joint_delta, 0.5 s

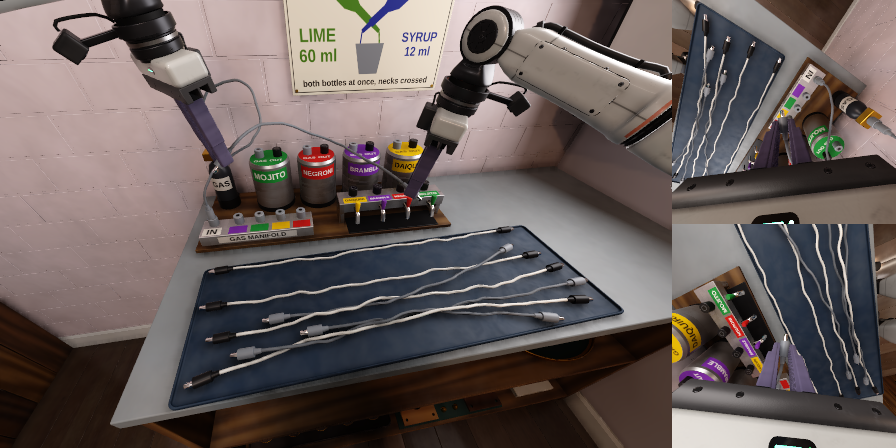R joints 98 38 -78 74 95 -96 -25, 576 -215 196, 12 18 -98, -89 46 -3, 16. L joints 119 23 -104 58 115 -90 -13, 604 158 272, 17 -14 -98, 74 67 3, 16. Torso joints 312. Base. Camera 154 -9 470, 76 -8 -65, -11 -99 0

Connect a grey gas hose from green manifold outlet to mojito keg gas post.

R458497528732414719857484 L532637501676425707687484 B500500500
